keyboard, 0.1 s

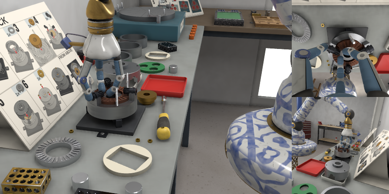R -106 331 748, -1 100 0, 67 1 74, 34, tips 0 -45 147, 13 7 147, -13 8 147. Base. Camera 426, 0 42 91, 100 0 0

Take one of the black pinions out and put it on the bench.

> x7 index -1 -1 0 middle 2 -1 0
